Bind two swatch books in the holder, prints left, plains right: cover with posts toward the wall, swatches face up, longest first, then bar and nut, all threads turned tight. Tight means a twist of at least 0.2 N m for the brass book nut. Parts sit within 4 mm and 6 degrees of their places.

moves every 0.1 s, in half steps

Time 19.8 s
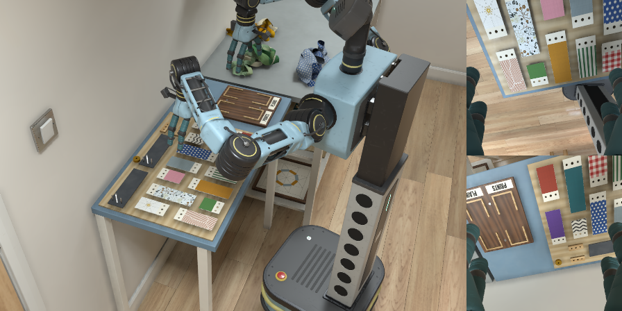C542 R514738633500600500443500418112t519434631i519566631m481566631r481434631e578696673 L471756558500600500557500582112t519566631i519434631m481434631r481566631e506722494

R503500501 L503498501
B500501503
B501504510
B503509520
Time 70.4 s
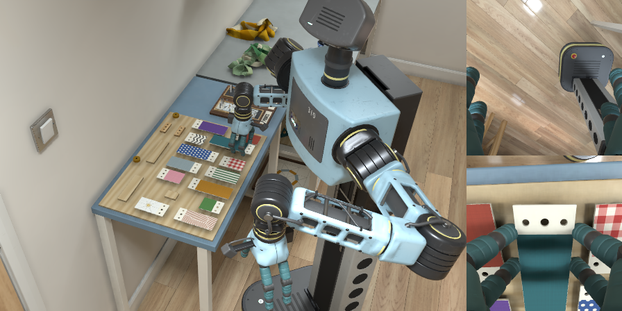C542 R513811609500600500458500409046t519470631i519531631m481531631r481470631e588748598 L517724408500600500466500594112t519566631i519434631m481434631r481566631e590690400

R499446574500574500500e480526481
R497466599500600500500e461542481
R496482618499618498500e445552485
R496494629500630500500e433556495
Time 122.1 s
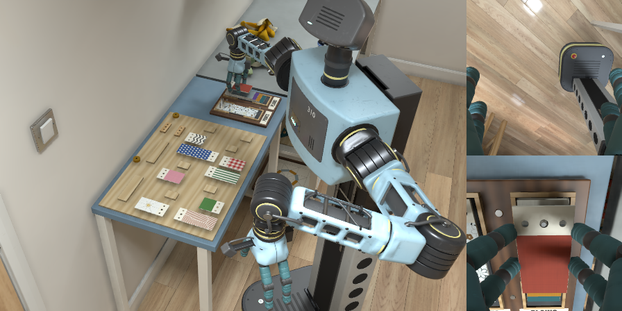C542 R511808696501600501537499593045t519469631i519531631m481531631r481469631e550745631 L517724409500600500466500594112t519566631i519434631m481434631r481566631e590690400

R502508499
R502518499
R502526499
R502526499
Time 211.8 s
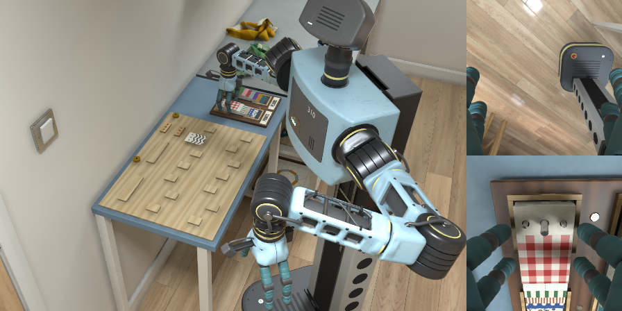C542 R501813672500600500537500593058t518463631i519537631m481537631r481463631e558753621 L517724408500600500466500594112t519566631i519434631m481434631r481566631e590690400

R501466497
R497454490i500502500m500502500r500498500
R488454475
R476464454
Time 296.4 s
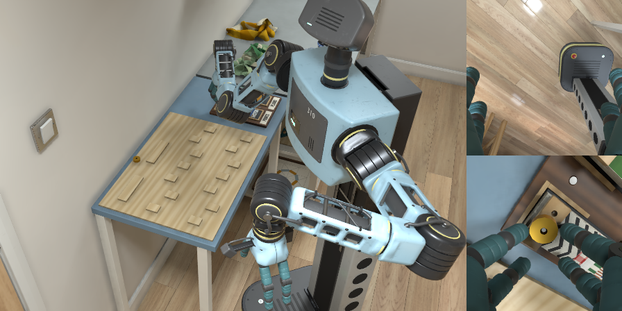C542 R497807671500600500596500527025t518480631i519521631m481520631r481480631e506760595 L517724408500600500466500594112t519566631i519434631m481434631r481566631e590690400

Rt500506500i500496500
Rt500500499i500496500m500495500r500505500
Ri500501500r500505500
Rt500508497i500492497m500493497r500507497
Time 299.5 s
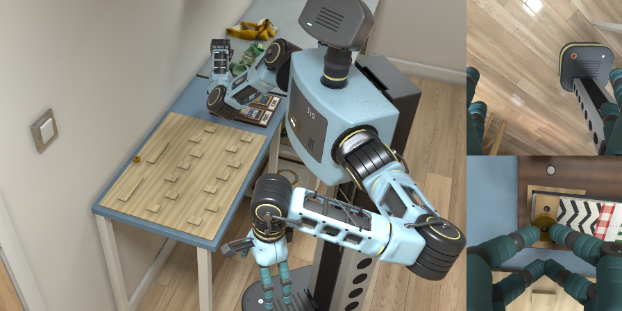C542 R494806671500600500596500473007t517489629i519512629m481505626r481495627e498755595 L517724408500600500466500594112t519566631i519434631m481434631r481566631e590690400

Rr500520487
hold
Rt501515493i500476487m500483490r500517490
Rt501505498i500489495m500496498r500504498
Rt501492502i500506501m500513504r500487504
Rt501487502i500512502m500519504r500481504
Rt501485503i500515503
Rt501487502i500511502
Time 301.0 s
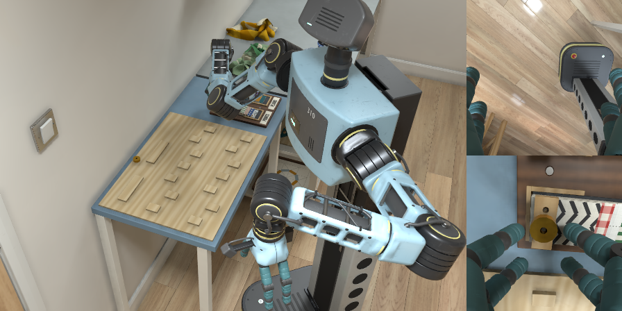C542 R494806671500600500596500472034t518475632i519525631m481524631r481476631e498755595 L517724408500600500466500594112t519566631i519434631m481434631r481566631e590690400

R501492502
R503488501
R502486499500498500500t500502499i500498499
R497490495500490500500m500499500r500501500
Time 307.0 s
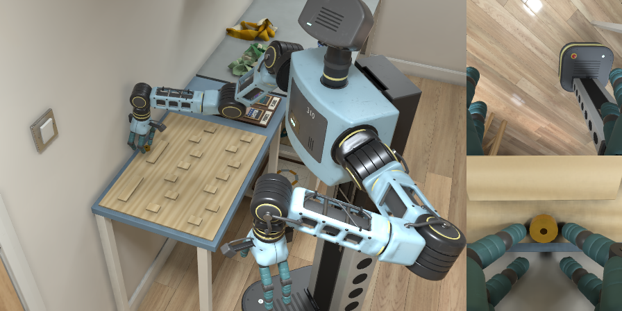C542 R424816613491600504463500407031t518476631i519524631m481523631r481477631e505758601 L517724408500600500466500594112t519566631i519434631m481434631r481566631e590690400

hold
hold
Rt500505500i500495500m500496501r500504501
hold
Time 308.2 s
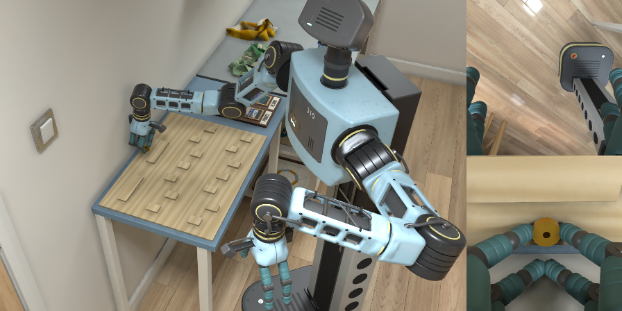C542 R424816613491600504463500407020t518484630i519520631m481506627r481494627e505758600 L517724408500600500466500594112t519566631i519434631m481434631r481566631e590690400

Rt500506498i500488496m500502501r500499501
Rr500499501
hold
Rt500507498
hold
R503494501
R503486501
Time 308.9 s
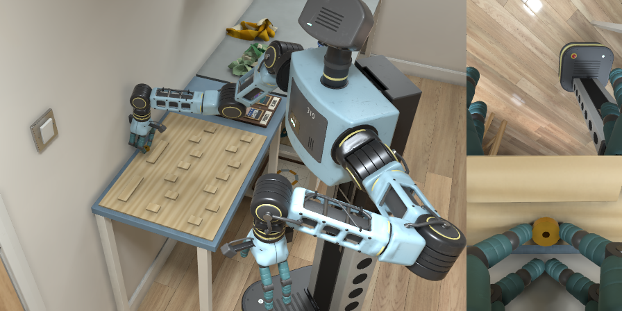C542 R424816613491600504463500407021t518483631i519520631m481508628r481493628e505758601 L517724408500600500466500594112t519566631i519434631m481434631r481566631e590690400

R506470506
R514450513e508502507
R528436528
R544432549t500509497i500486495m500497499r500502499
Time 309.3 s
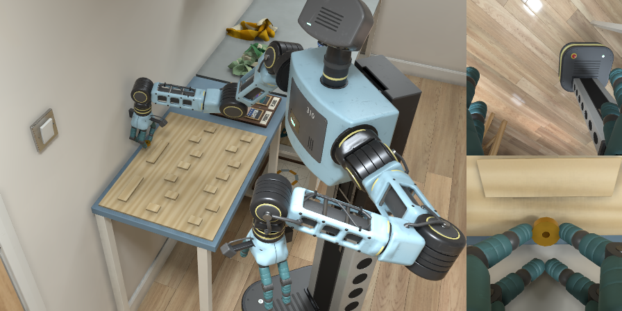C542 R426809615490599504463500407021t518483631i519520631m481508628r481493628e507758602 L517724408500600500466500594112t519566631i519434631m481434631r481566631e590690400

R565444573t500510497i500483494m500495498r500504498
R583462596497500499500t500511496i500481493m500493497r500506497
R596482611t500513495i500479492m500492496r500508496
R603492619t500514495i500477491m500491496r500509496
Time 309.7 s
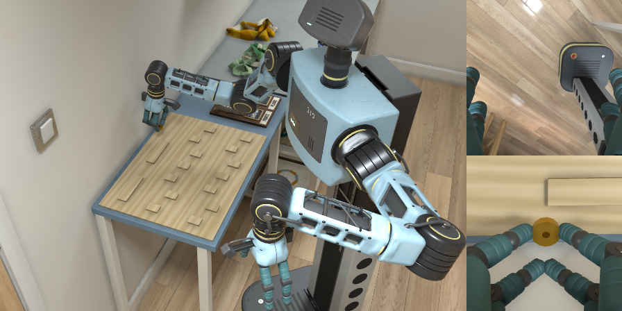C542 R438802628490599503463499407020t518483631i519519631m481506627r481494627e517759610 L517724408500600500466500594112t519566631i519434631m481434631r481566631e590690400

R606498621i500476490m500490495r500510495e577502541
R607498623e574498536
R607500623500500500500e567494533
R606500624
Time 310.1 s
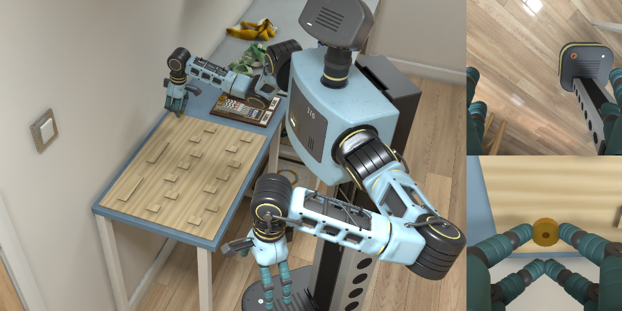C542 R455802648490599502463498407020t518484631i519519631m481506627r481494627e530759616 L517724408500600500466500594112t519566631i519434631m481434631r481566631e590690400

R606500624
R606500624
R607498623
R607500623
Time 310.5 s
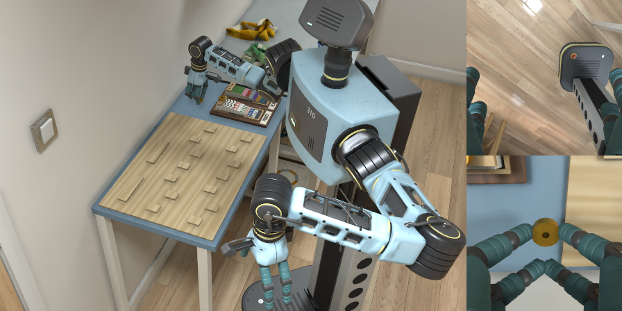C542 R473802669489599502463498407020t518484631i519519631m481506627r481494627e539756622 L517724408500600500466500594112t519566631i519434631m481434631r481566631e590690400

R607500623500502500500
R605500622
R600500613
R588498602
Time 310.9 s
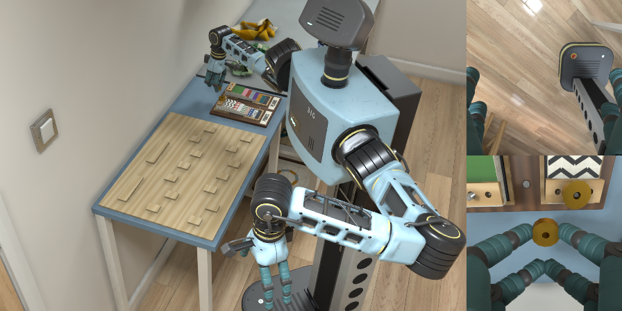C542 R490802689489599501463497407020t518484631i519519631m481506627r481494627e543750628 L517724409500600500466500594112t519566631i519434631m481434631r481566631e590690400

R572502581
R553506560
R534510536
R517510518
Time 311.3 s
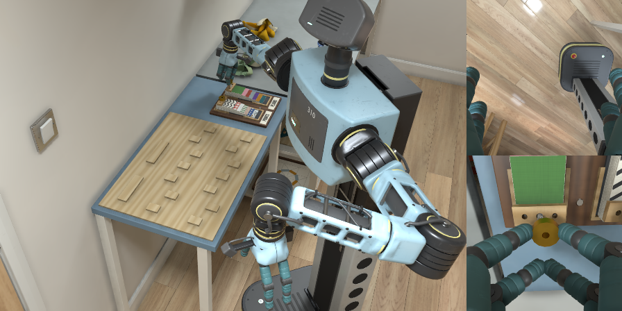C542 R500803700489599501462497407020t518483631i519519631m481506627r481494627e543744633 L517724409500600500466500594112t519566631i519434631m481434631r481566631e590690400

hold
R503504501t500510497i500483494m500497499r500504499
Rt500507498i500489497m500502501r500499501
hold
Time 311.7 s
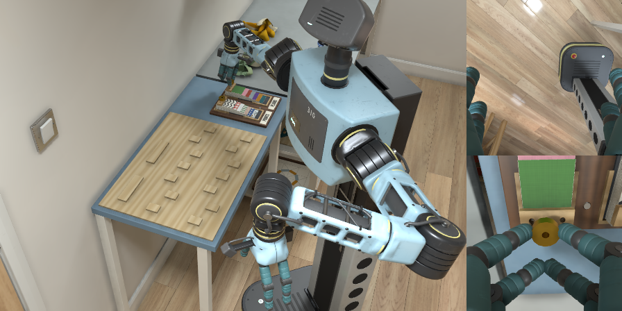C542 R501804701490599502462498407020t518483631i519519631m481507628r481493628e543744633 L517724409500600500466500594112t519566631i519434631m481434631r481566631e590690400

hold
Ri500488496
hold
hold
R501498497
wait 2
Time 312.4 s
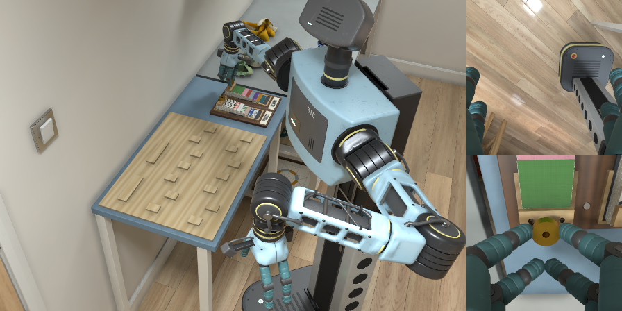C542 R501804701490599502462498407021t518483631i519520632m481508628r481493628e543744633 L517724409500600500466500594112t519566631i519434631m481434631r481566631e590690400

hold
R502498499501500502500
R503498498502502503500
hold
hold
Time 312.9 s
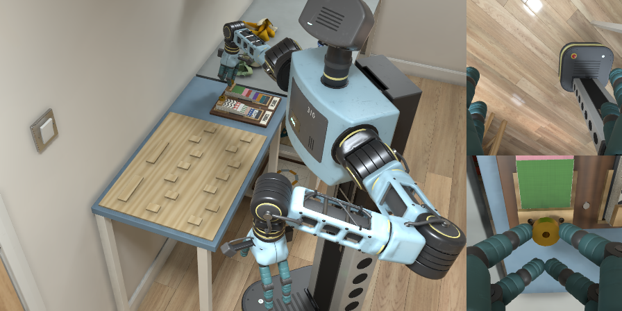C542 R501804701488599503462498408021t518483631i519520632m481508628r481493628e544745632 L517724409500600500466500594112t519566631i519434631m481434631r481566631e590690400

R503504498501500502500
R503510498
R502512499
R502510499
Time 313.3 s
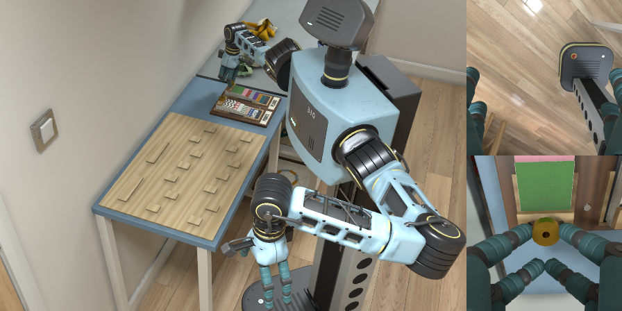C542 R501805700488599503462498408021t518483631i519520632m481508628r481493628e544746632 L517724409500600500466500594112t519566631i519434631m481434631r481566631e590690400

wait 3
Rt500505499i500490497
Rt500502500i500497499
Rt500499500i500501500m500501500r500499500
Rt500497500i500503500m500503500r500496500
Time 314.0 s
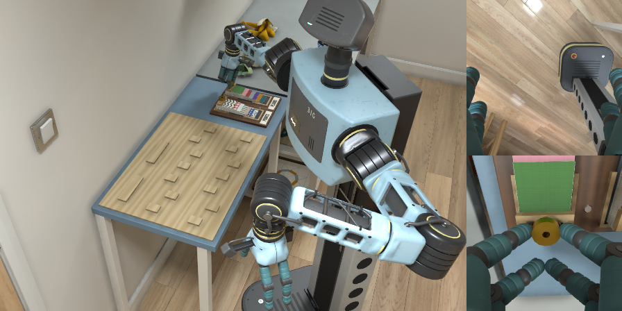C542 R501806700488599503462498408024t518482632i519521632m481508628r481492628e544746632 L517724409500600500466500594112t519566631i519434631m481434631r481566631e590690400

Rt500495499i500505499m500506500r500494500
Rt500494500i500506500m500511502r500488502
Rt500497500i500502500m500511502r500489502
Ri500499500m500509502r500491502
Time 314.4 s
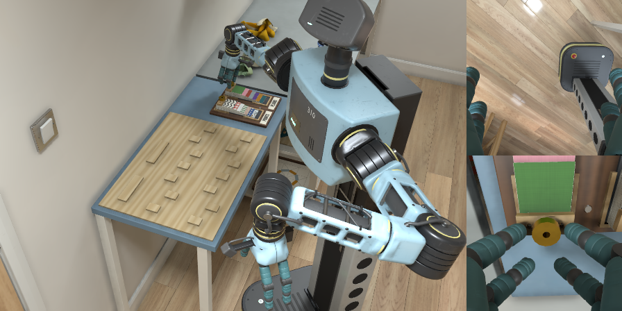C542 R501806700488599503462498408033t518477631i519526631m481519630r481482630e544746632 L517724409500600500466500594112t519566631i519434631m481434631r481566631e590690400

R502500499500498500500i500497500
R500498496501484497500m500503501r500497501
R499496494501464495500
R496498489504438491500
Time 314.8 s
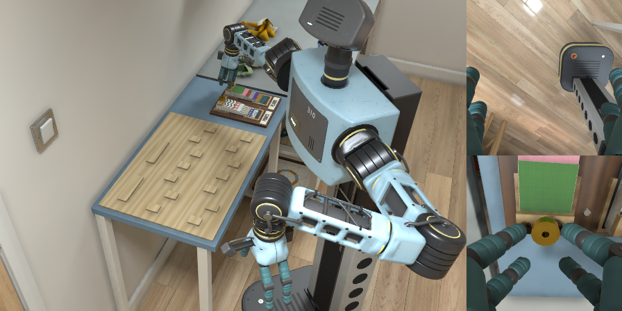C542 R501806700489599503473500404031t518477631i519523631m481522631r481478631e544745632 L517724409500600500466500594112t519566631i519434631m481434631r481566631e590690400

R497502486504418486500r500499500
R497504483503404485500
R500502484501402486500
R500500488500420488500
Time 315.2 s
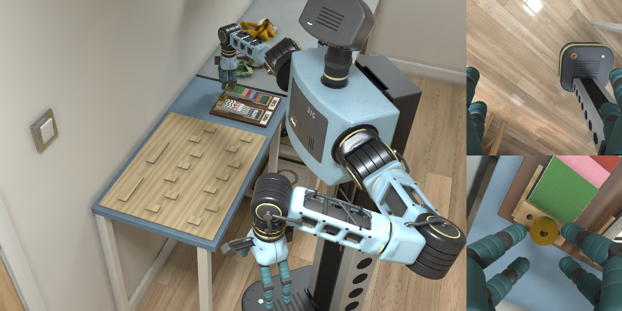C542 R500806697497600500526501403030t518477631i519523631m481523631r481477631e544743634 L517724409500600500466500594112t519566631i519434631m481434631r481566631e590690400

R502500492500444493500t500506500i500494500m500496500r500505500
R501500495500470496500e497500499
R502498496499486498500t500506500i500494500m500495500r500505500
Rt500501499i500499499m500496500r500505500
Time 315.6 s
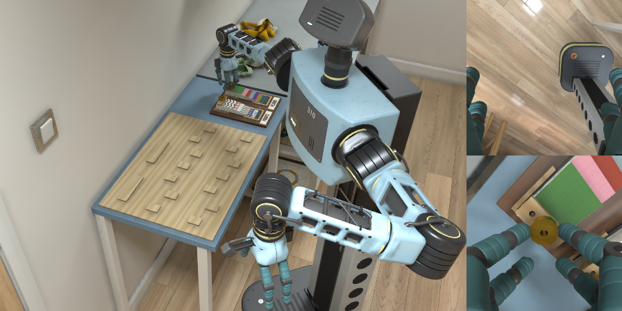C542 R500806696500600500544500410023t518481632i519519632m481518631r481482631e544742634 L517724409500600500466500594112t519566631i519434631m481434631r481566631e590690400

Ri500500499m500496500
Rt500508497i500489496m500493497r500508497
Rt500514495i500479492m500485493r500515493
Rt500518493i500473488m500480490r500520489
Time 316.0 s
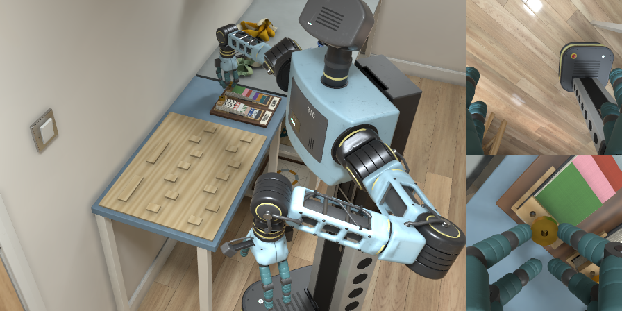C542 R500807696500600500544500410020t518483631i519518631m481508627r481493627e544742634 L517724409500600500466500594112t519566631i519434631m481434631r481566631e590690400

Rr500515492
Rm500489495r500510495
Rt500516494
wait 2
R499498503500522500500
R500498507500550500500
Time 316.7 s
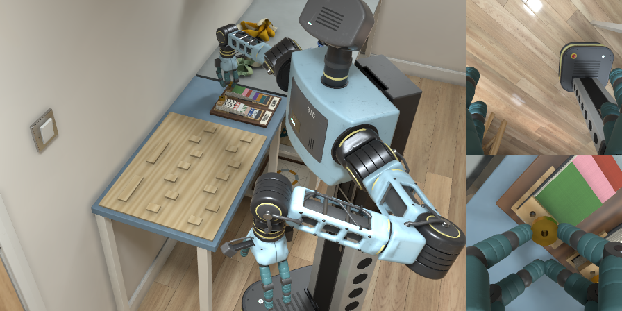C542 R500807696500600500542500409019t518483630i519518631m481506626r481494626e544742634 L517724409500600500466500594112t519566631i519434631m481434631r481566631e590690400

R498498513500588500500
R501498518500616500500
R502498520500634500500
R506498519500640500500
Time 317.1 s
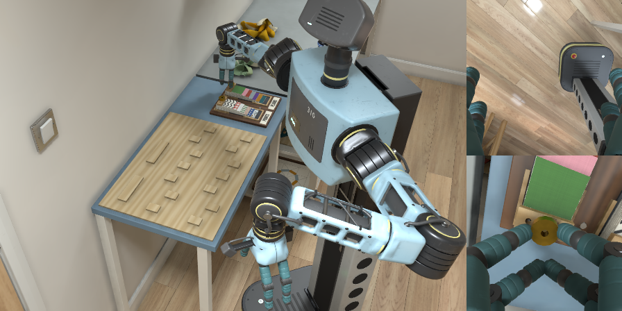C542 R500807699499600499484499401019t518483630i519518631m481506626r481494626e540742634 L517724409500600500466500594112t519566631i519434631m481434631r481566631e590690400

R511498519500642500500
R513500515499642498500
R517498513499642498500
R519498510499642498500
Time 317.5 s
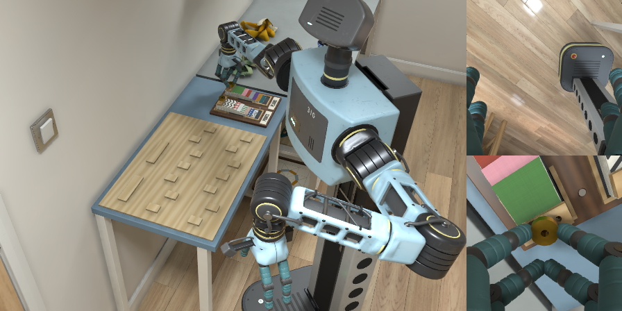C542 R502807702499600499417499445019t518483630i519518631m481506626r481494626e536742634 L517724409500600500466500594112t519566631i519434631m481434631r481566631e590690400

R522498506502642499500
R523498500500642500500
R523498496500642500500
R523498492500644500500e494526481
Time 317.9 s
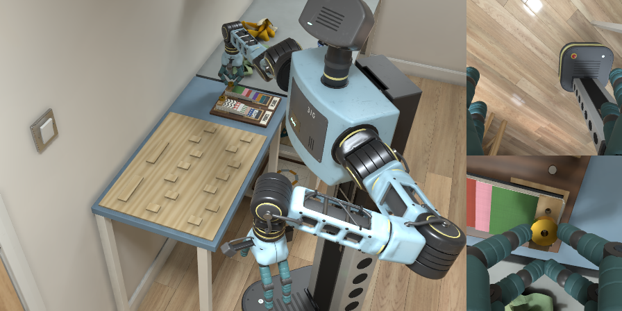C542 R506807703499600500403499524019t518483630i519518631m481506626r481494626e536744633 L517724409500600500466500594112t519566631i519434631m481434631r481566631e590690400

R519498489499644498500e492528477
R516498484499644498500e488530475
R512500481499642498500
R509500479500642500500
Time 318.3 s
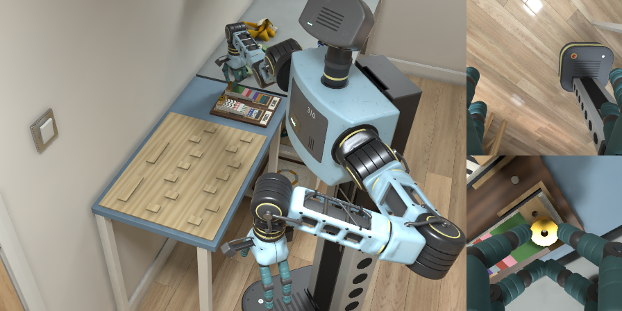C542 R508807701500600500452500588019t518483631i519518631m481506626r481494626e534749629 L517724409500600500466500594112t519566631i519434631m481434631r481566631e590690400

R506500478500642500500
R501498478500642500500
R497498479499642498500
R493498479499642498500
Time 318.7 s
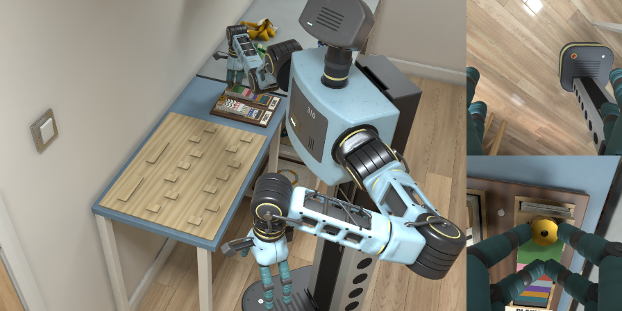C542 R509807697500600500532500595019t518483631i519518631m481506626r481494626e530753624 L517724409500600500466500594112t519566631i519434631m481434631r481566631e590690400

R487500482498644501500
R485500486500644500500
R482498489500642500500
R482498492499642498500
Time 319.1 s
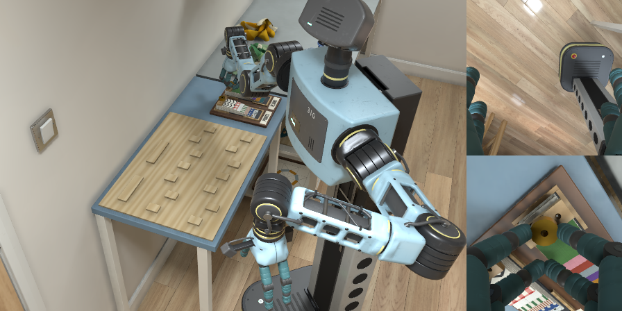C542 R506807694499600500592501540019t518483631i519518631m481506626r481494626e522754620 L517724408500600500466500594112t519566631i519434631m481434631r481566631e590690400

R480498498499642498500
R480500502499638498500t500512496i500480492m500493496r500508496
R486498503500612500500t500504499i500493498m500497499r500503499
R490498503500580500500t500499500i500501500m500501500r500499500
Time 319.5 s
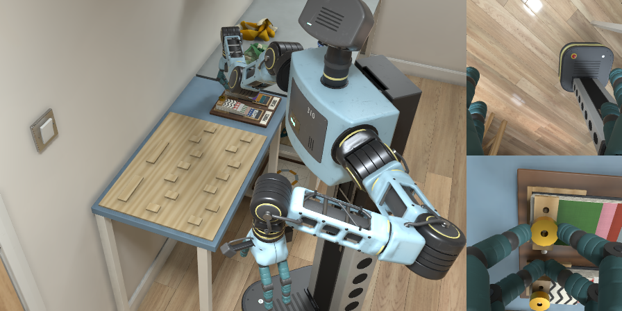C542 R503807694500600499593500463020t518482631i519518631m481506627r481494627e515752619 L517724408500600500466500594112t519566631i519434631m481434631r481566631e590690400

R497498502500544500500t500497500i500503500m500503500r500497500
Rt500496500i500505500m500505500r500495500
hold
Ri500502499
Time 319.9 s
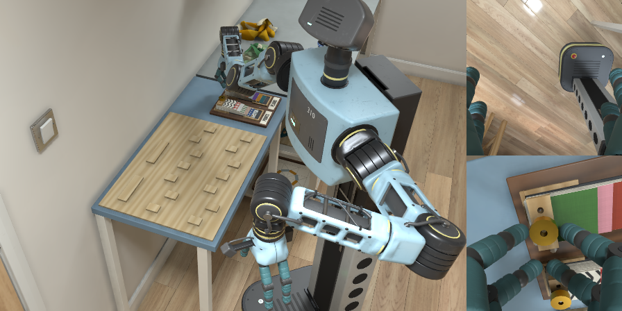C542 R502807695500600499584500446029t518478631i519523631m481510627r481490627e513751619 L517724409500600500466500594112t519566631i519434631m481434631r481566631e590690400

Ri500501500m500507503r500492503
Rm500509503r500491503
R503498501500488500500m500509503r500491503
R506496499500466500500m500507502r500494502
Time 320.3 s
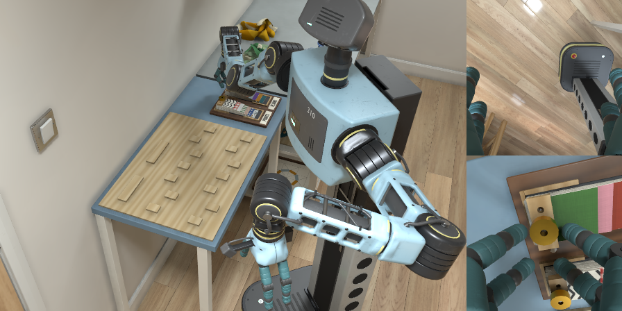C542 R502807695500600499585500447030t518478631i519524631m481518630r481482630e513751619 L517724409500600500466500594112t519566631i519434631m481434631r481566631e590690400

R511494496501432502500r500496501
R518494495501398502500r500497501
R521494497501374502500
R523496500500364500500m500501500
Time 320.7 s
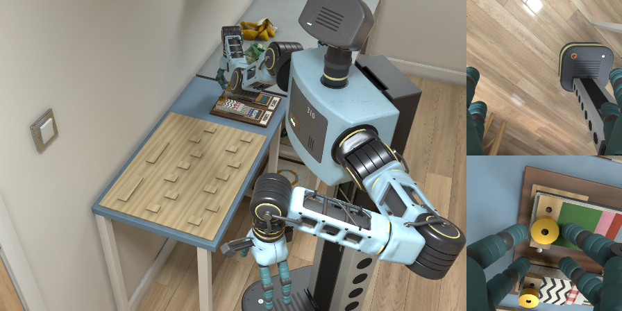C542 R504806694500600500600500494030t518477631i519524631m481522631r481478631e517753619 L517724408500600500466500594112t519566631i519434631m481434631r481566631e590690400

R524498505500360500500
R522500510500358500500
R519500512501358502500
R516500516501358502500
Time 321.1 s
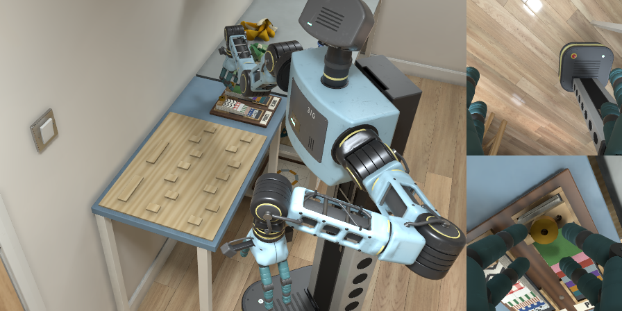C542 R507806695500600500572500569030t518477631i519524631m481523631r481477631e525754621 L517724409500600500466500594112t519566631i519434631m481434631r481566631e590690400

R513498518501358502500
R509498520500358500500
R503498521500358500500
R500500521500358500500
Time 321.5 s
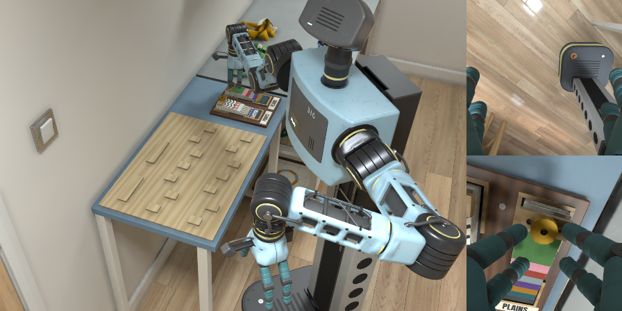C542 R509806699500600500498500600030t518477631i519524631m481523631r481477631e532752626 L517724409500600500466500594112t519566631i519434631m481434631r481566631e590690400

R496498521500358500500
R492500518500358500500
R487498517500358500500
R484498512499358503500
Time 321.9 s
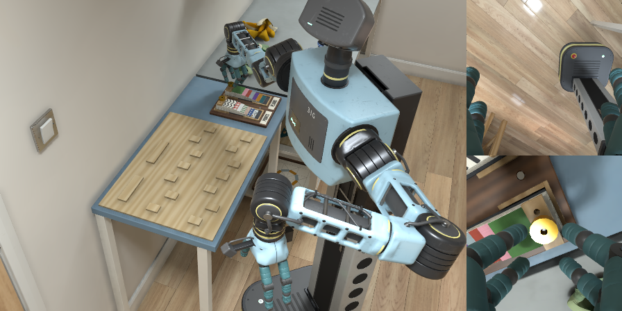C542 R507806702501600500425500566030t518477631i519524631m481523631r481477631e534747631 L517724409500600500466500594112t519566631i519434631m481434631r481566631e590690400

R482498508499358503500
R481498504501358502500
R481500499500358500500
R481500495500358500500
